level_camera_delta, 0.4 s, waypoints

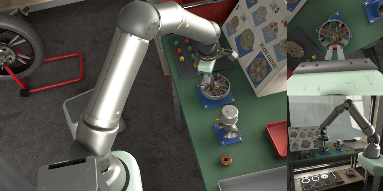R 110 961 828, 0 100 0, -35 0 -94, 13. Base. Camera 1042, -11 78 62, 99 14 0

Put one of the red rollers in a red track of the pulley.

R501508500500501500487 B500500500
